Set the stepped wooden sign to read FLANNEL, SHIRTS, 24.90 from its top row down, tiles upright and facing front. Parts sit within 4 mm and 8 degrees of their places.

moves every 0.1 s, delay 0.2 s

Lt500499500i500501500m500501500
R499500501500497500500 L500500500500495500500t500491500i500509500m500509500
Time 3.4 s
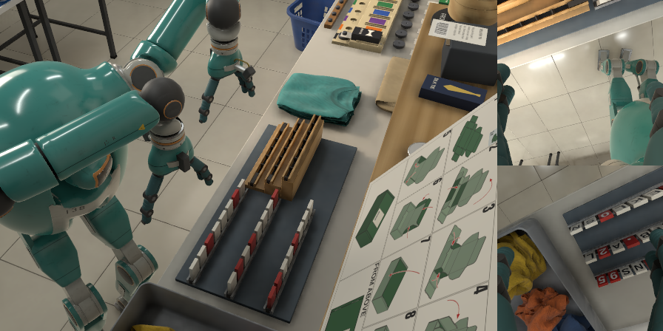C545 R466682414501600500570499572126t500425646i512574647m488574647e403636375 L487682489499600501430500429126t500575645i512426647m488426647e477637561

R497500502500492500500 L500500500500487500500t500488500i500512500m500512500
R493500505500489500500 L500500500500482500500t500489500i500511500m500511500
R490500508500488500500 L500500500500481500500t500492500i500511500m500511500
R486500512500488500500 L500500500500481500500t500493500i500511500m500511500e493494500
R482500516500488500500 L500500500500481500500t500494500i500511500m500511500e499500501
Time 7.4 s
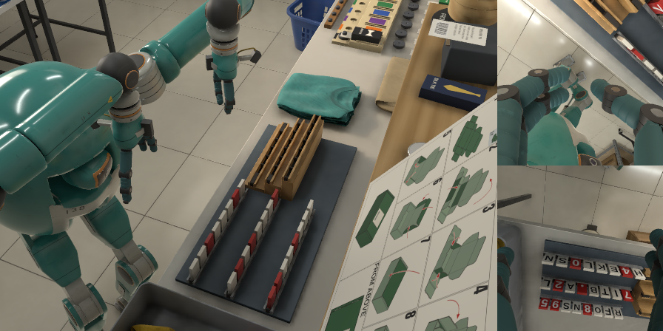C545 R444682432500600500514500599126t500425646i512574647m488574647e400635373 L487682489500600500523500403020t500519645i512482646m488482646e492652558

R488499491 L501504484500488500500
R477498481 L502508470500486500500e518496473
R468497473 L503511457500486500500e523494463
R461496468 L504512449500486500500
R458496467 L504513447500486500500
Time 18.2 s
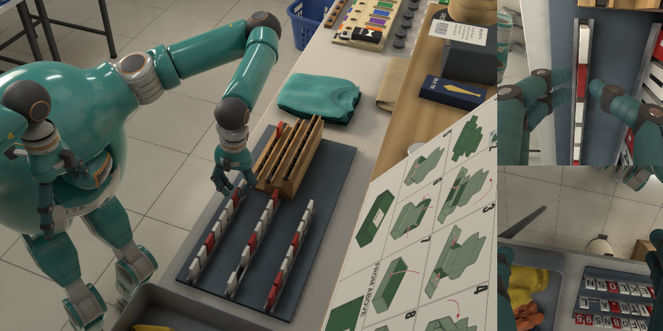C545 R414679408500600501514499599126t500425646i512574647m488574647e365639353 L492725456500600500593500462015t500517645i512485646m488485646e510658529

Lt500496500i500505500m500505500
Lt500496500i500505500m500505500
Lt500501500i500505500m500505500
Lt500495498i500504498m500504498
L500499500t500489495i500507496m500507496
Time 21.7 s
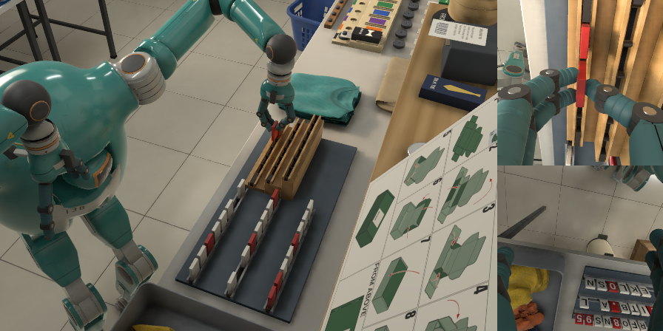C545 R414679408500600501514499599126t500425646i512574647m488574647e365639353 L518718510497600501593503462003t500511645i512491646m488491646e479656571

L499510500
L499509500
L500506500e501504501
hold
hold
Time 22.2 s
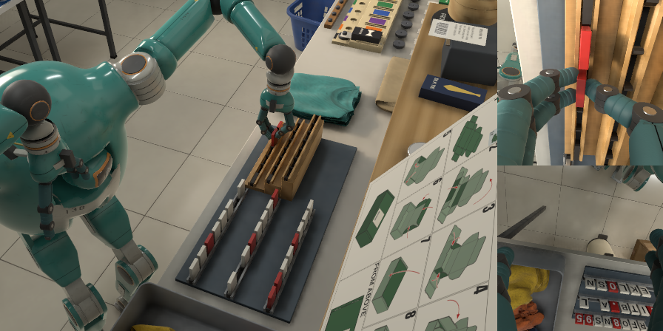C545 R414679408500600501514499599126t500425646i512574647m488574647e365639353 L518724510497600501593503462003t500511645i512492646m488491646e479656571

hold
L500499500t500493497i500506498m500506498
Lt500500501i500501500m500501500
L500499500t500501500i500499500m500499500
Lt500502500i500497500m500497500
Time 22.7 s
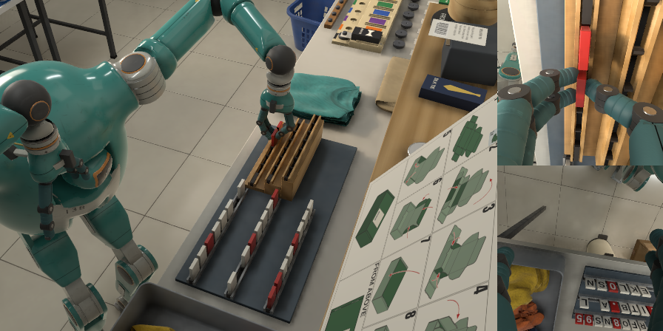C545 R414679408500600501514499599126t500425646i512574647m488574647e365639353 L518724510497600501593503462003t500512645i512491646m488491646e479657571

L500499500t500503499i500496499m500496499
L500497500t500506500i500492500m500492500
L500492500
L499486497
L497482486
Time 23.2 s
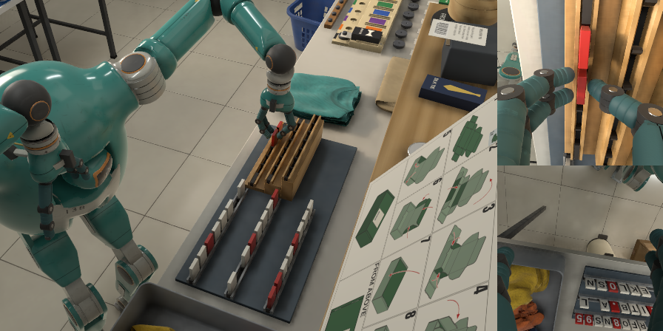C545 R414679408500600501514499599126t500425646i512574647m488574647e365639353 L518723510497600501593503462015t500517645i512485646m488485646e479657571

L495481473
L493487460
L491494451500500499500
L490499447
L490501447
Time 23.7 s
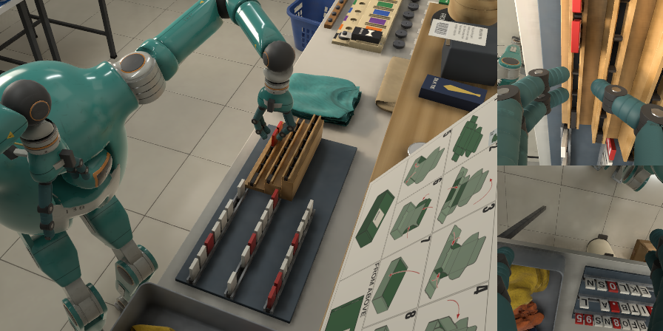C545 R414679408500600501514499599126t500425646i512574647m488574647e365639353 L516715497497600501593503462020t500519645i512482647m488482647e485656566

L490503448499500500500
L490503448
L490504447499500499500
L490504447e521499450
L490504447
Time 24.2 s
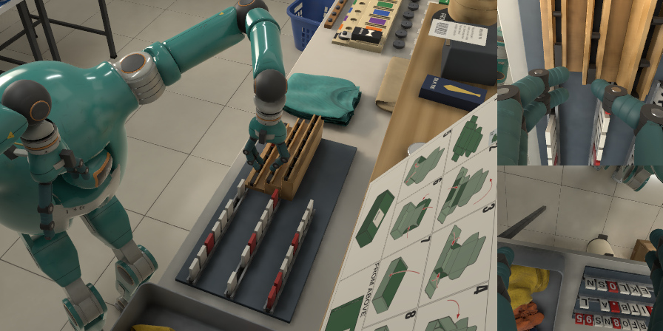C545 R414679408500600501514499599126t500425646i512574647m488574647e365639353 L511716468498600501593502462020t500519645i512482647m488482647e502656545

L490504448
L490505448500500499500
L491504448
L491503451499500499500
L491504456
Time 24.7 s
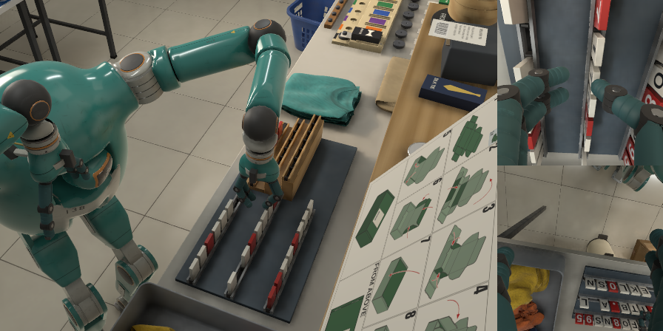C545 R414679408500600501514499599126t500425646i512574647m488574647e365639353 L505719440499600501593501462020t500519645i512482647m488482647e512657517

L494503468499500499500
L496501480e497497481
L498500491e498497491
hold
hold
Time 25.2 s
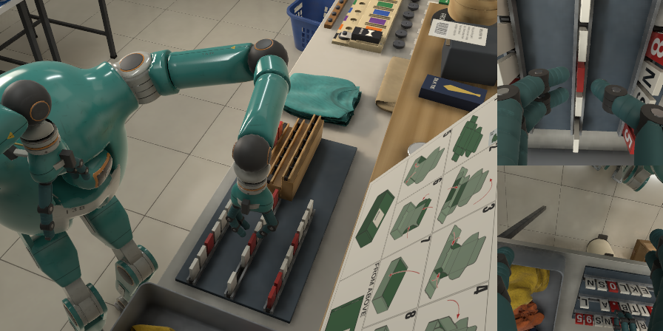C545 R414679408500600501514499599126t500425646i512574647m488574647e365639353 L502720422500600500593500462020t500519645i512482647m488482647e512658497

L501500501
hold
hold
L500509500500501500500t500495500i500505500m500505500
L501517501
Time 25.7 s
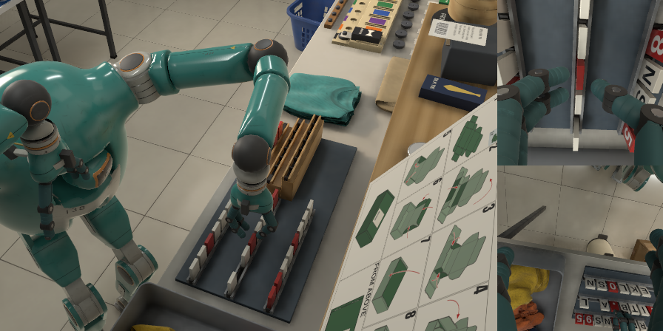C545 R414679408500600501514499599126t500425646i512574647m488574647e365639353 L502720422500600500593500462020t500519645i512482647m488482647e512658496

L501518501i500505500m500505500
L500513500t500495500i500505500m500505500
L499508500i500505500m500505500
Lt500496500i500505500m500505500
Lt500501500i500506500m500506500
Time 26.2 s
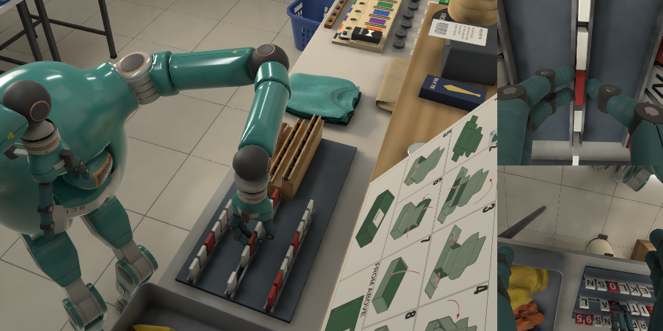C545 R414679408500600501514499599126t500425646i512574647m488574647e365639353 L502727422500600500592500462008t500513645i512488647m488488647e513661496

Lt500496498i500503498m500503498
Lt500490495i500506496m500506496
L501499500t500483492i500509495m500509495
L501493500i500511495m500511495
L500484500
